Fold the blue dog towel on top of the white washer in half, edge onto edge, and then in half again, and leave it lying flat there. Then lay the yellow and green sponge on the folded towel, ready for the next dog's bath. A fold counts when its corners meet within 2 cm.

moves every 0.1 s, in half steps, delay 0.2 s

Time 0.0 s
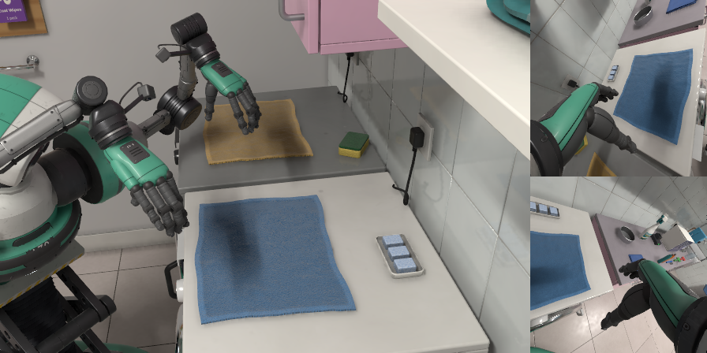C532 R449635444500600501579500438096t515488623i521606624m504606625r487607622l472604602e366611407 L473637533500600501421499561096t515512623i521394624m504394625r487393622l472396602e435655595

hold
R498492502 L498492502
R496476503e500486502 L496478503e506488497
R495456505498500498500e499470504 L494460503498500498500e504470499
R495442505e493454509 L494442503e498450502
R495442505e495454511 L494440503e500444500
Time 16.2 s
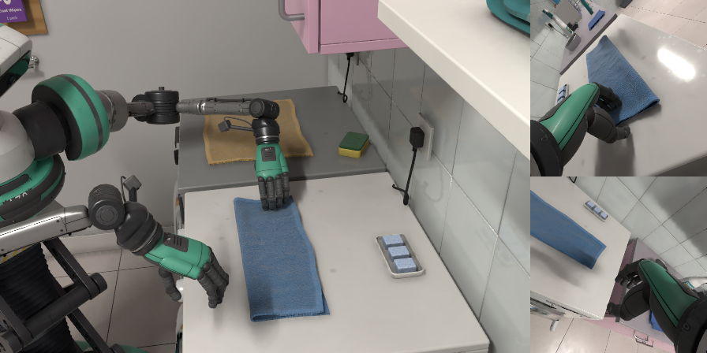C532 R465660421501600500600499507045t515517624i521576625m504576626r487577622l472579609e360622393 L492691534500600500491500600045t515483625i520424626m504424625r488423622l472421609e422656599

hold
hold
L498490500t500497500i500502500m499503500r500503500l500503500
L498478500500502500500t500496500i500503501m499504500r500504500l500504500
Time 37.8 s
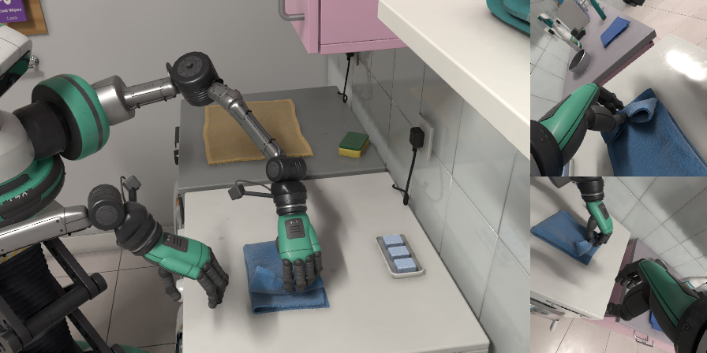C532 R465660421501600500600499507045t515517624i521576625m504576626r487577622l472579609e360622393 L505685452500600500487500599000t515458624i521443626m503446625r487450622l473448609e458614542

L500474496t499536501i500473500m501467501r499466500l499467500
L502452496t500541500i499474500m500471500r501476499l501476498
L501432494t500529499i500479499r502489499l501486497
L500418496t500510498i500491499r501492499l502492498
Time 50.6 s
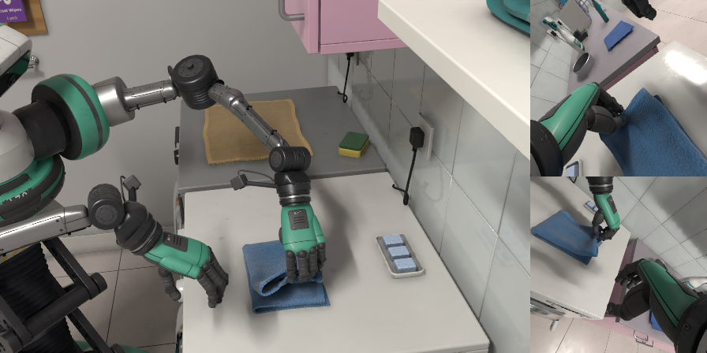C532 R465660421501600500600499507045t515517624i521576625m504576626r487577622l472579609e360622393 L507679450500600500487500599000t515464625i522449626m503450625r488453622l472451610e458616541

hold
hold
hold
L498498500
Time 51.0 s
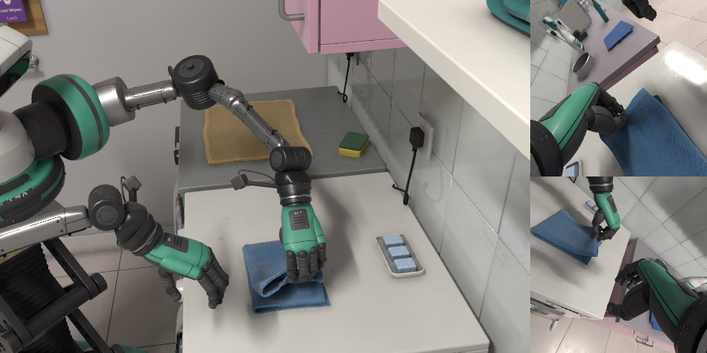C532 R465660421501600500600499507045t515517624i521576625m504576626r487577622l472579609e360622393 L507679450500600500487500599000t515464625i522449626m503450625r488453622l472451610e458616541

hold
L500498500
hold
hold
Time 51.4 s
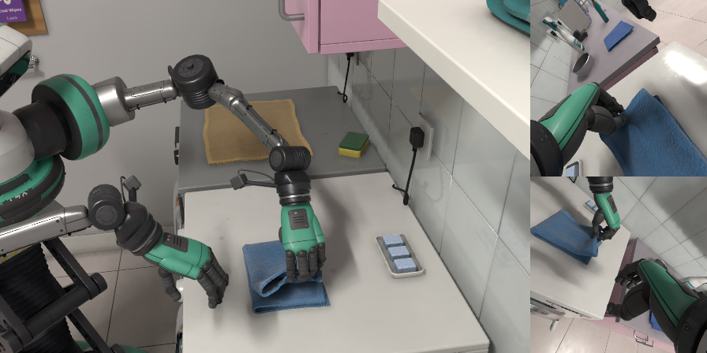C532 R465660421501600500600499507045t515517624i521576625m504576626r487577622l472579609e360622393 L507678450500600500487499599000t515464625i522449626m503450625r488453622l472451610e458615541

hold
L496466519
L494434539498502500500
L491414561
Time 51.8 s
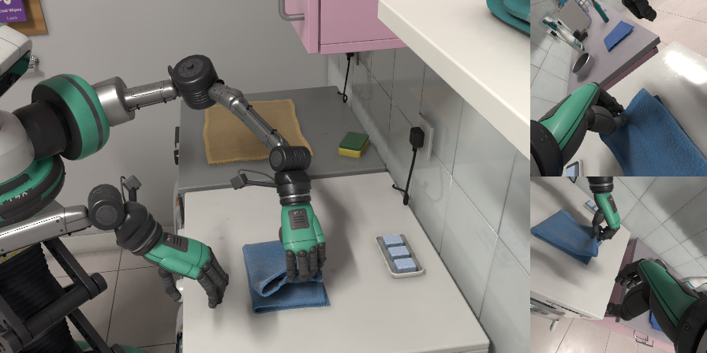C532 R465660420501600500600499507045t515517624i521576625m504576626r487577622l472579609e360622393 L507677451500600501487499599000t515464625i522449626m503450625r488453622l472451610e458615542

L489418576500500500500
L489424580
L491438578
L493464561
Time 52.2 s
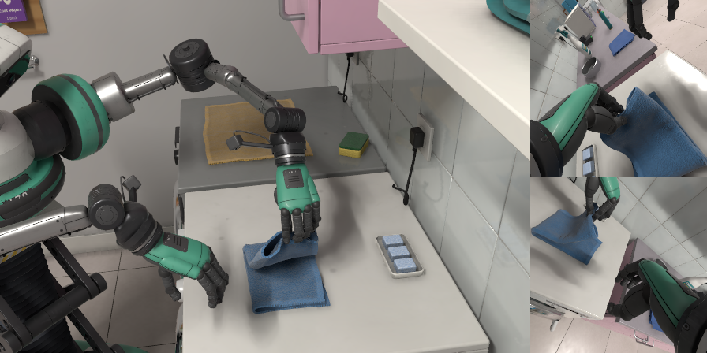C532 R465660421501600500600499507045t515517624i521576625m504576626r487577622l472579609e360622393 L505660465501600499487501599000t515464625i522449626m503450625r488453622l472451610e454609557

L494490539
L500522496
L505548459
L508568433
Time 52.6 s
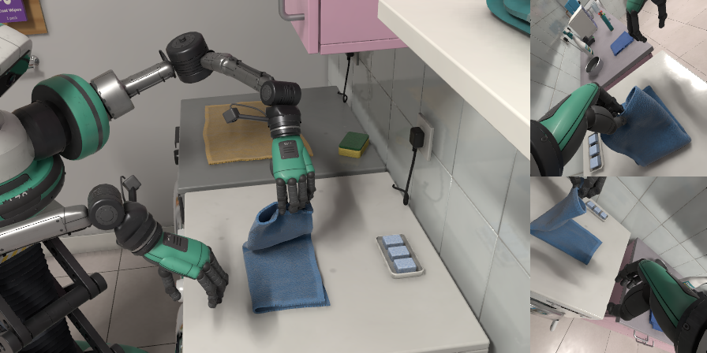C532 R465660421501600500600499507045t515517624i521576625m504576626r487577622l472579609e360622393 L504658472500600500487500599000t515464625i522449626m503450625r488453622l472451610e452609563

L510574426
L508576431
L507576439
L505572453
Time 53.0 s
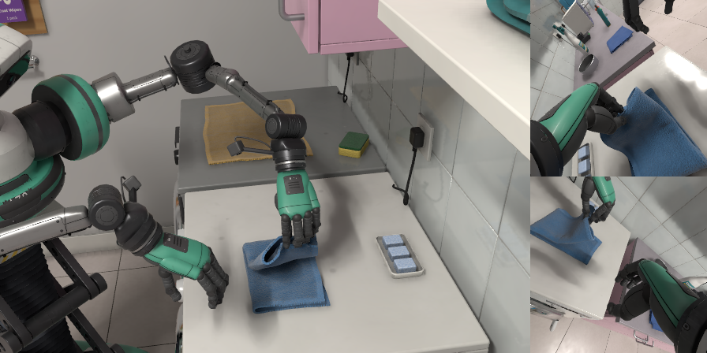C532 R465660420501600500600499507045t515517624i521576625m504576626r487577622l472579609e360622393 L506671459499600500487499599000t515464625i522449626m503450625r488453622l472451610e456612550

L504564465
L503552477
L500540486
L499522494
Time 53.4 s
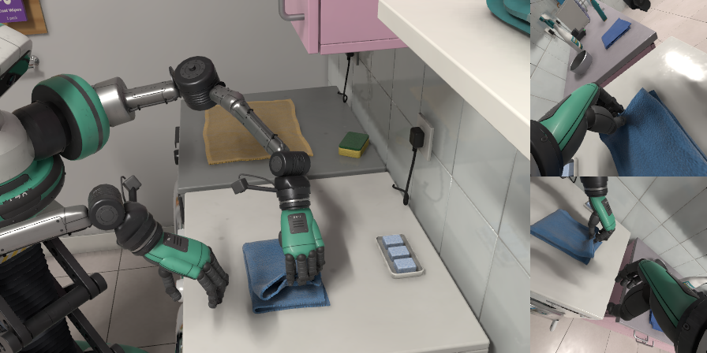C532 R465660421501600500600499507045t515517624i521576625m504576626r487577622l472579609e360622393 L507685451499600500487500599000t515464625i522449626m503450625r488453622l472451610e458618541

hold
hold
hold
L500498500t506460478i497524488m502510494
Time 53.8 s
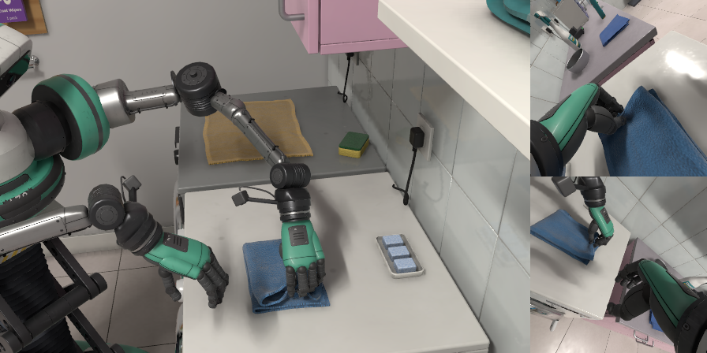C532 R465660421501600500600499507045t515517624i521576625m504576626r487577622l472579609e360622393 L507688450500600500487500599000t515464625i522449626m503450625r488453622l472451610e459620540

L500494500t503474488i498512495m501500498r499491501l498492502
L500490498t501504499i500487501m500484501r498475502l497478502
L500484498t500525500i500471500m498467501r499469500l499470501
L500474498t500531501i500470499m500471500r501478499l502473498
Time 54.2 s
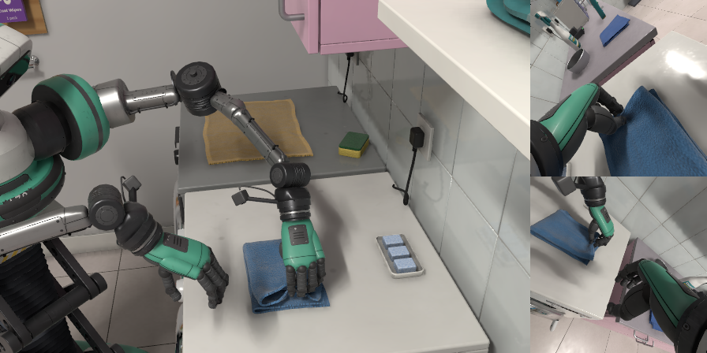C532 R465660421501600500600499507045t515517624i521576625m504576626r487577622l472579609e360622393 L507687450500600500487500599002t515462624i521446627m504444625r487442623l470442612e459619540

L500462500t500524500i500478498
L498446502t500509499i500492499m500495499r501492499l502492498
L498434504
L499432506
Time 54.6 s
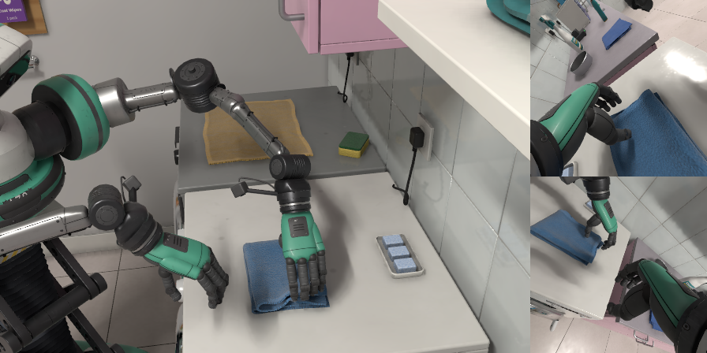C532 R465660421501600500600499507045t515517624i521576625m504576626r487577622l472579609e360622393 L507680450500600500487500599061t515491624i521416625m504416625r488419622l472415610e458616541

L499440508
L499462506
L498486504t500499500
hold
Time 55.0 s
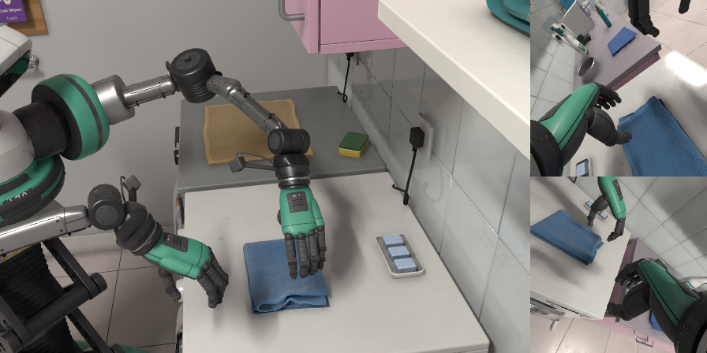C532 R465660421501600500600499507045t515517624i521576625m504576626r487577622l472579609e360622393 L507668451500600500487500599061t515491624i521416625m504416625r488415622l472413609e457612543

hold
hold
hold
L504498514500496498500t500505500i500495500m500495500r500495500l500496499
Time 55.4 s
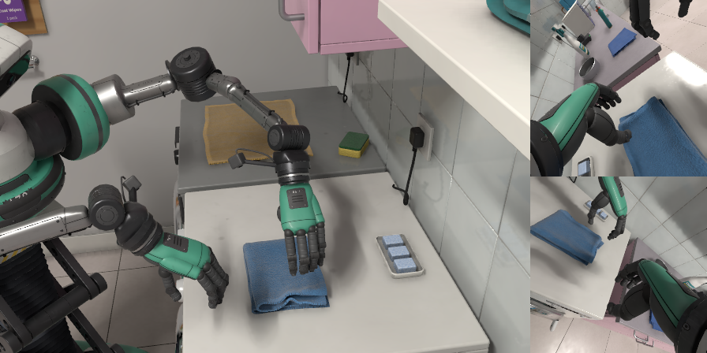C532 R465660421501600500600499507045t515517624i521576625m504576626r487577622l472579609e360622393 L507668452500600500487500599060t515490624i521416625m504416625r488415622l472413609e457612543

L510500533500492496500t500511500i500489500m500489500r500489500l500491497
L520498568499488494500t500516500i500488500m500485500r500485500l500488496
L529498595501484494500t500513500i500491501m500487500r500488500l500490496
L533498609503480494500i500495501l500494497
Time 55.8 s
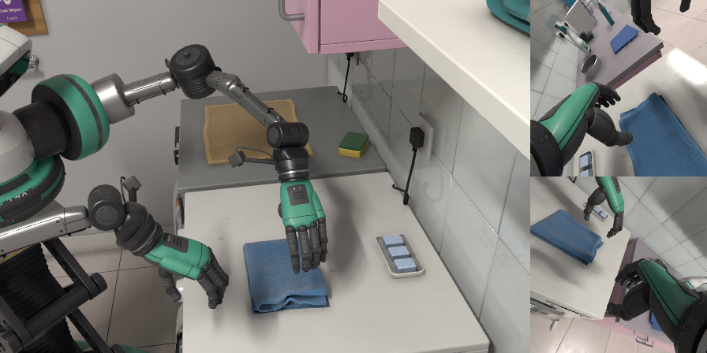C532 R465660420501600501600499507045t515517624i521576625m504576626r487577622l472579609e360622393 L509668458502600500482501598081t515501624i521405626m504405626r488404622l472404606e456611549

L533500611503480492500i500496500
L533500609503482492500
L533500609503482494500
L535500609503482494500
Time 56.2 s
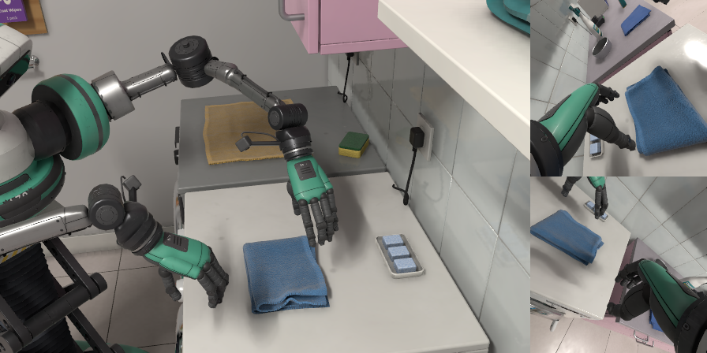C532 R465660421501600500600499507045t515517624i521576625m504576626r487577622l472579609e360622393 L516668481508600502469501595095t515508624i521399626m504398626r488398622l473401605e452612566

L535500609503482494500
L535500609505482493500
L533500609505482493500
L533500609505480493500
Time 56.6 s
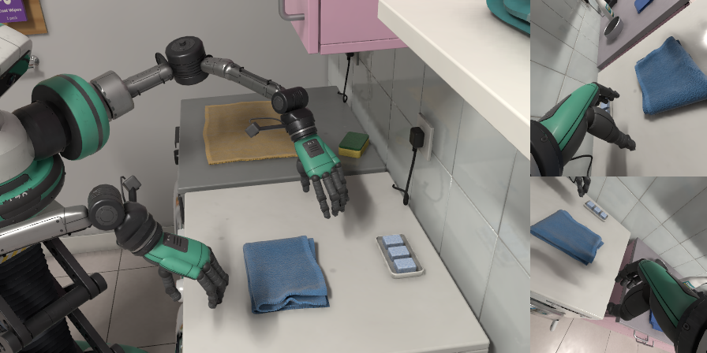C532 R465660421501600500600499507045t515517624i521576625m504576626r487577622l472579609e360622393 L523668504512599505457501590095t515508624i521400626m504398626r488398622l473401605e446617579

L533498609505480493500
L535498609505482493500
L535500609505482493500
L535500609507482493500
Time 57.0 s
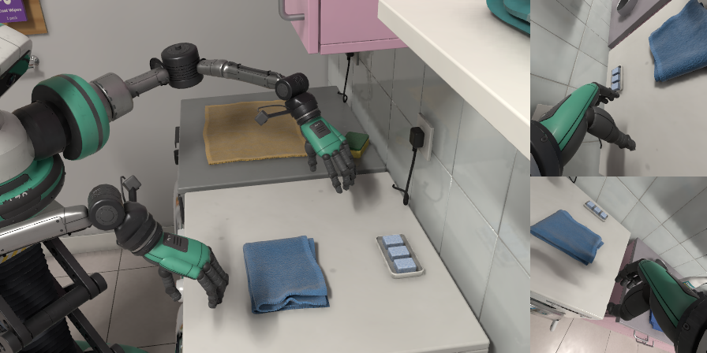C532 R465660421501600500600499507045t515517624i521576625m504576626r487577622l472579609e360622393 L530668526516598510445501583095t515508624i521400626m504398626r488398622l473401605e441624588

L535500609507480493500
L533500607507480493500
L533500607507480493500
L535502607507482493500
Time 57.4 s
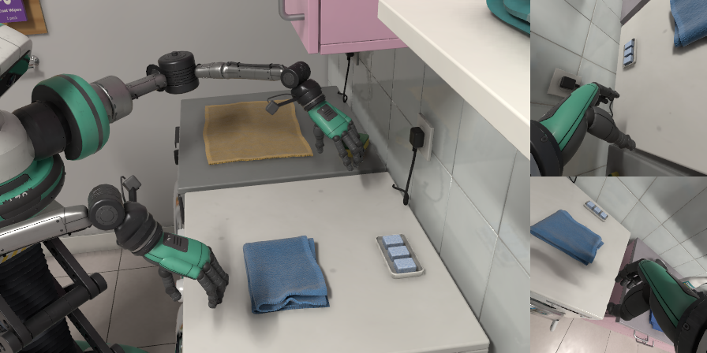C532 R465660421501600500600499507045t515517624i521576625m504576626r487577622l472579609e360622393 L537669549518597516434500575095t515508624i521400626m504398626r488398622l473401605e437630592

L535508609507482493500
L535514607507482493500
L534520605507480495500
L534526605507480495500
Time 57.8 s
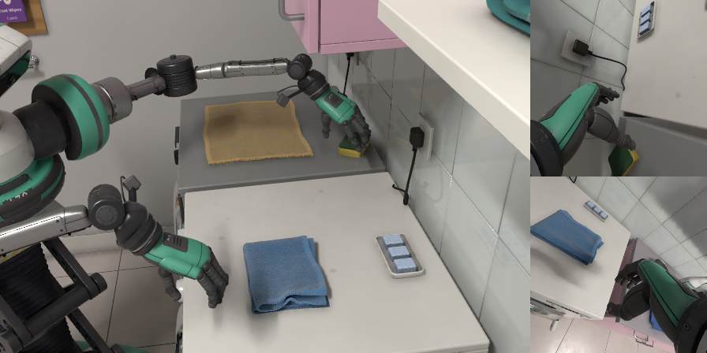C532 R465660421501600500600499507045t515517624i521576625m504576626r487577622l472579609e360622393 L545671574520595523423500564095t515508624i521400626m504398626r488398622l473401605e437631593

L532530601507482495500
L528528585507482495500
L522522568507482495500
L515514545507486495500
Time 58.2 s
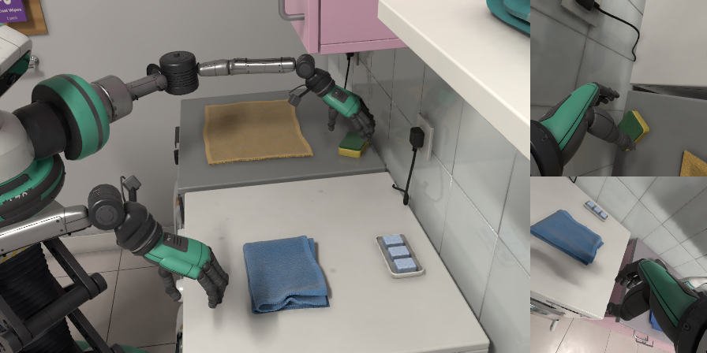C532 R465660421501600500600499507045t515517624i521576625m504576626r487577622l472579609e360622393 L552677594519593530415500553095t515508624i521400626m504398626r488398622l473401605e440627590

L509508527505492495500
L505502511502496498500
hold
hold
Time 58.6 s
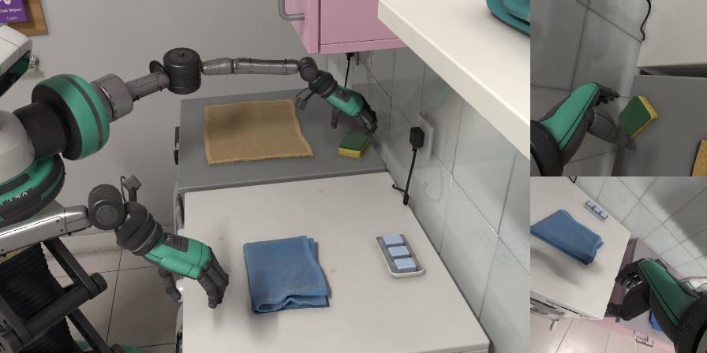C532 R465660421501600500600499507045t515517624i521576625m504576626r487577622l472579609e360622393 L553679599519592534413500549095t515508624i521400626m504398626r488398622l473401605e442626588

hold
hold
L500514498t500497500m500502499r500502500l500503502
L500530496t500491500i500504499m500508499r500507500l500508504
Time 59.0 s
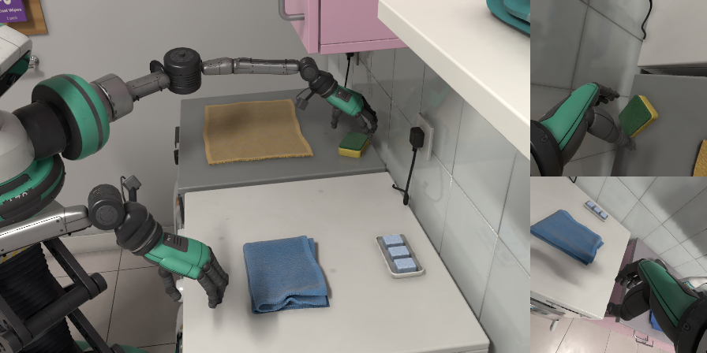C532 R465660421501600500600499507045t515517624i521576625m504576626r487577622l472579609e360622393 L553679599519592534413500548095t515508624i521400626m504398626r488398622l473401605e442626588

L502548500500502500500t500488500i500508499m500512500r500511500l500511504
L504556504t500489500i500509499m500513501r500511500l500510502
L505548507502502500500t500488500i500510500m500512501r500511500l500511500
L503532506t500488500i500512500m500512500r500511500l499506499
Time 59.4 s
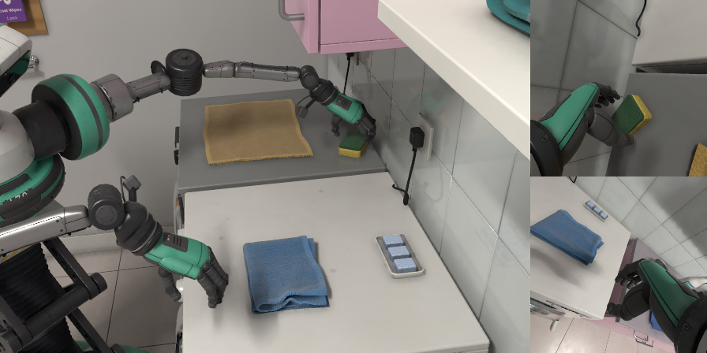C532 R465660421501600500600499507045t515517624i521576625m504576626r487577622l472579609e360622393 L554687599519592534413500549072t515496624i521408625m504410625r488409622l473415610e443627586

Lt500489500i500512500m500512500r500511500l499505498
L498506502t500490500i500511500m500512500r500512500l499507499
Lt501495500i500512500m500511500r500512500l500504500
Lt501503500i500512500m500507499r500506499l500505500
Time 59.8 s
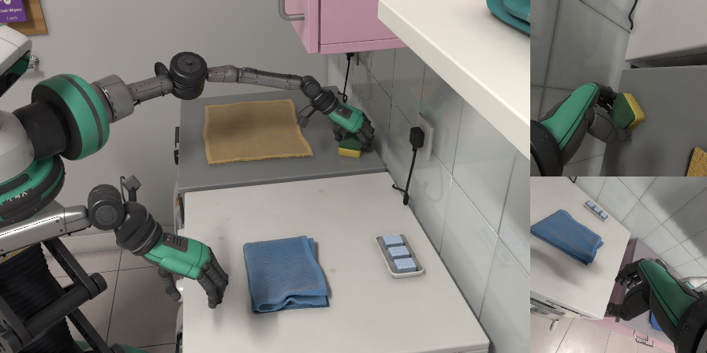C532 R465660420501600500600499507045t515517624i521576625m504576626r487577622l472579609e360622393 L554691599520592534413500550050t514487625i521421626m504424626r488424622l472426609e445628584

Li500506500m500506499r500505499
Lt501491499i500504499m500503499r500504500l500504500
Lt502472496i500511497m500507498r500504500l500502500
Lt503458490i499519495m501510497
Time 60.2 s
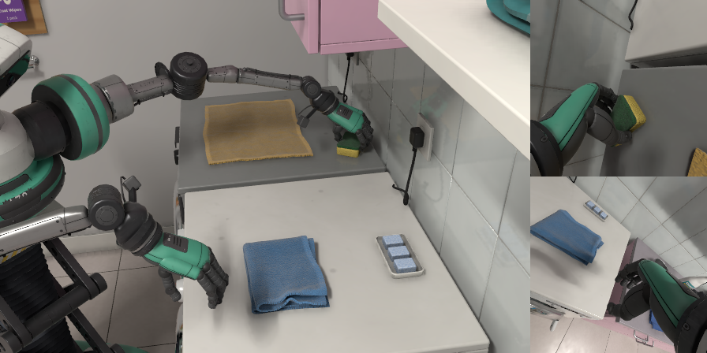C532 R465660420501600500600499507045t515517624i521576625m504576626r487577622l472579609e360622393 L555691599520592534413500550049t515491624i521426626m504429626r488429622l472429609e445628584

Lt504457487i499522494m501513496r500505500l500503500
Lt504464487i499521494m501513496r500507500l500505500
Lt503475491i500517495m500512497r500508500l500507500
Lt501483494i500513497m500510498r500508499l500506500
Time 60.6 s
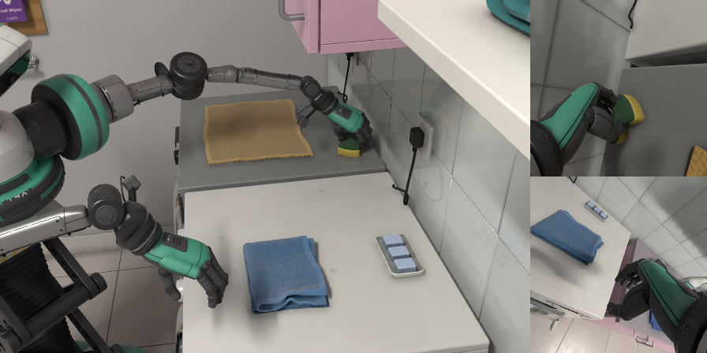C532 R465660421501600500600499507045t515517624i521576625m504576626r487577622l472579609e360622393 L554691600520592534413500550018t516468622i520436624m504436624r487434622l472434609e445628584

L498502500t501489497i501510498m500508499r500507499l500505500
Lt500493498i500508499m500507499r500507499l500504500
Lt500494499i500507499m500506499l500503500
L498502502t500495499i500506499m500505499
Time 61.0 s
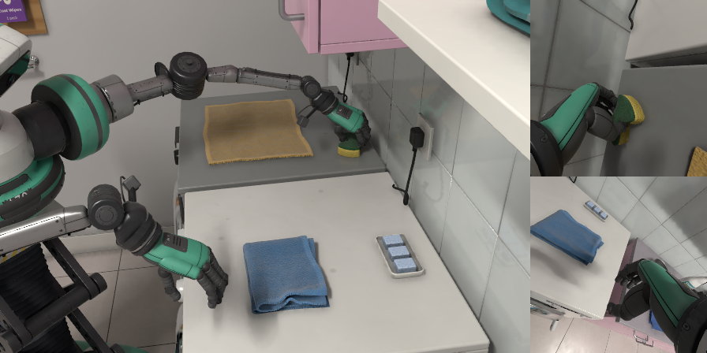C532 R465660420501600500600499507045t515517624i521576625m504576626r487577622l472579609e360622393 L555691599520592534413500550022t516473623i521435625m504438625r487439622l472440609e445628584

L498496500t500494499i500505499m500504499
L496486498t500494499
L493470493t500494499i500504499
L492454485t499493499m500503499
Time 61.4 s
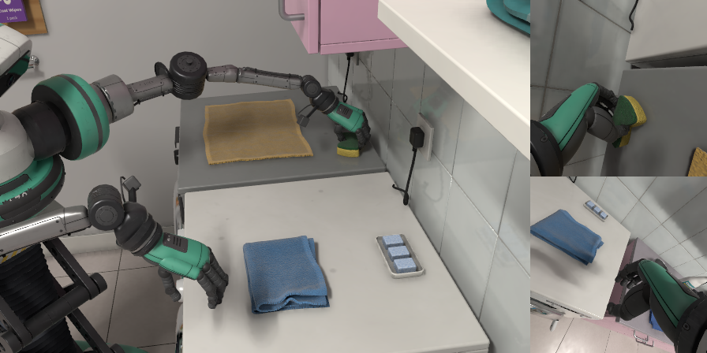C532 R465660421501600500600499507045t515517624i521576625m504576626r487577622l472579609e360622393 L554690599519592534413500550029t516480625i520434626m504438626r487441622l472442609e444628585

L489442473t499492499
L487444471t499492499
L492462479i500504499
hold
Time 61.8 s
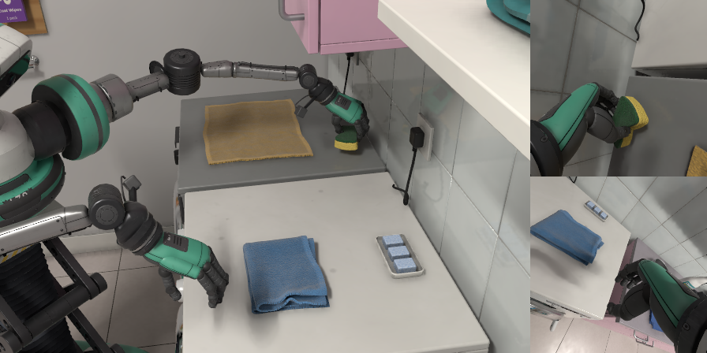C532 R465660421501600500600499507045t515517624i521576625m504576626r487577622l472579609e360622393 L552679594520592534413500550032t516483625i521434626m503438626r487442622l472442609e440627590

Lt499491499
hold
hold
L492492487498504500500
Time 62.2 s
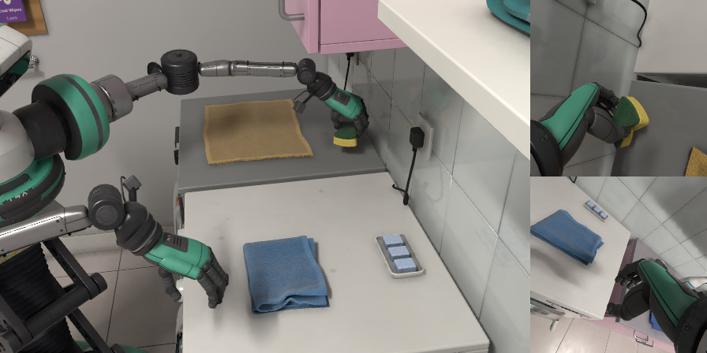C532 R465660421501600500600499507045t515517624i521576625m504576626r487577622l472579609e360622393 L552678594519592534413500550033t516484625i521434626m503438626r487442622l472442609e439628590

L486486469498506500500
L475476442500510500500t499491499
L464464418500512500500
L459458404500514500500e478536519
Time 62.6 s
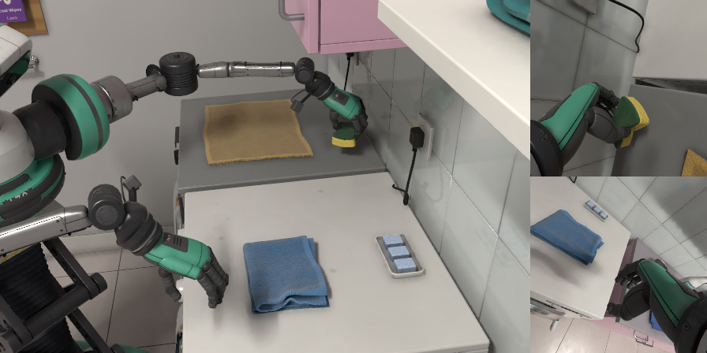C532 R465660421501600500600499507045t515517624i521576625m504576626r487577622l472579609e360622393 L549676588521592533415500553033t516484625i521434626m503438626r487442622l472442609e437632593

L456458402500514500500e485518512
L456466400500514502500
L456474398498514500500
L456482396498514500500
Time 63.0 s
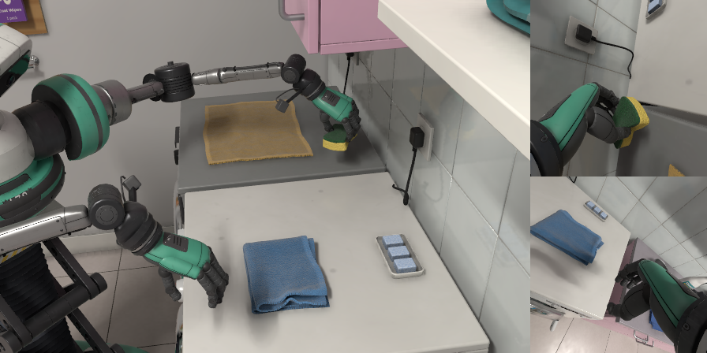C532 R465660421501600500600499507045t515517624i521576625m504576626r487577622l472579609e360622393 L540667565525592531422500562033t516484625i521434626m503438626r487442622l472442609e434637596

L456490396498514502500
L456494394498516502500
L454498395498516502500
L454500397500514500500
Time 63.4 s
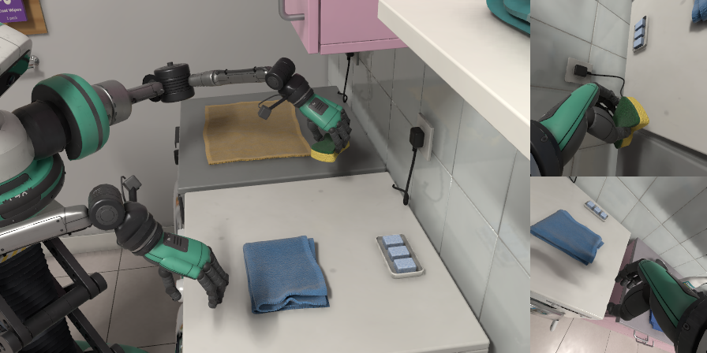C532 R465660421501600500600499507045t515517624i521576625m504576626r487577622l472579609e360622393 L532665546527592528427500569033t516484625i521434626m503438626r487442622l472442609e434636595

L456500396500514500500
L456500396498514500500
L456498394498514500500
L454498397498514502500e525454473
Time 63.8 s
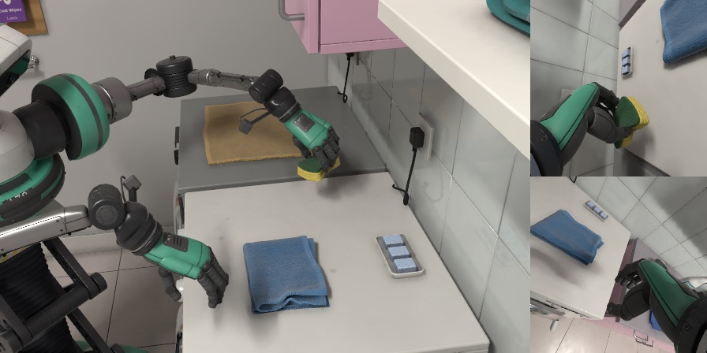C532 R465660421501600500600499507045t515517624i521576625m504576626r487577622l472579609e360622393 L523665525530592526435500576033t516484625i521434626m503438626r487442622l472442609e437630593

L454500397498516502500
L454502397498516500500
L456498396500514500500
L456500396500514500500
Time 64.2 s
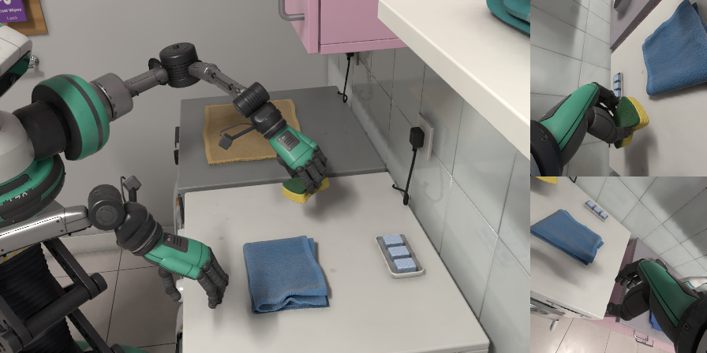C532 R465660421501600500600499507045t515517624i521576625m504576626r487577622l472579609e360622393 L514665503532592522443500582033t516484625i521434626m503438626r487442622l472442609e442619585

L456504396498514500500
L456522402498514500500e525466437
L462540412498514500500e525482439
L470558433498514500500
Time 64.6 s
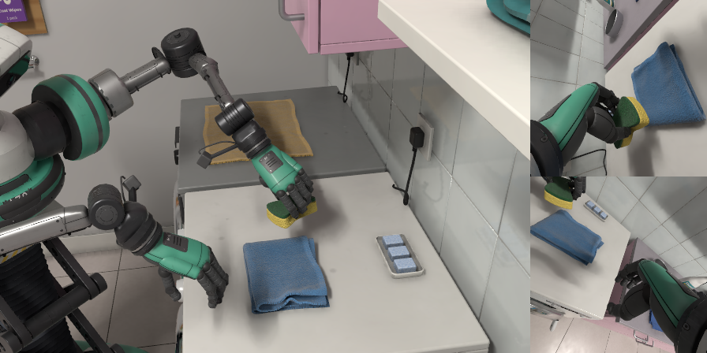C532 R465660421501600500600499507045t515517624i521576625m504576626r487577622l472579609e360622393 L505666482534592519451500587033t516484625i521434626m503438626r487442622l472442609e448608572

L481564456498514500500
L489560477498512500500
L492548487
L495534495500504500500
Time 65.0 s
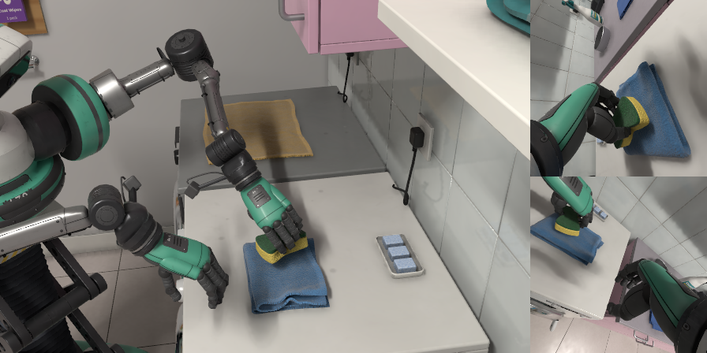C532 R465660420501600500600499507045t515517624i521576625m504576626r487577622l472579609e360622393 L501679471536592516459500591033t516484625i521434626m503438626r487442622l472442609e452609564

L498522496500502500500
hold
L500502500
hold
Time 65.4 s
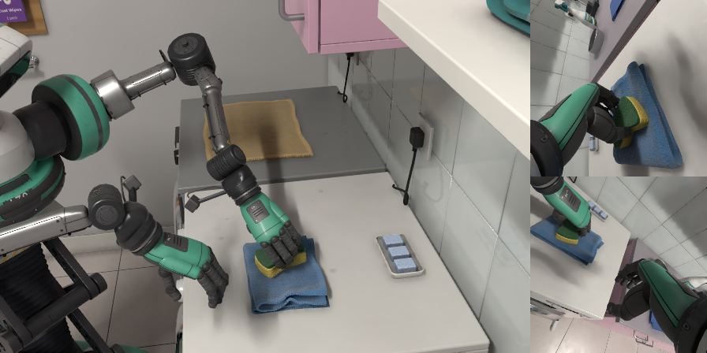C532 R465660421501600500600499507045t515517624i521576625m504576626r487577622l472579609e360622393 L500684470536592515461500592034t516485625i521434626m503439626r487442622l472442609e453610562

hold
Lt499493500i500501500m501499500r500499500l500498501
Lt499502500i501490501m500487501r500488502l499488502
Lt499511499i501478500m500474500r500475501l499472500
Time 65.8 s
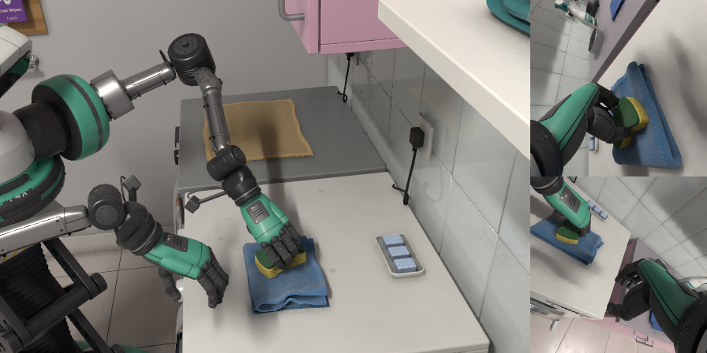C532 R465660421501600500600499507045t515517624i521576625m504576626r487577622l472579609e360622393 L500684470536592515461501592037t515486625i521432626m504436626r487440623l472440610e453610562

Lt500512499i500478499m500479500r501473499l499471498
Lt500511499i500482498m501482498r501479498l501482497
Lt500506500i500492499r501487498l502492497
Lt500502500i500499500m500495499r500495499l502495498
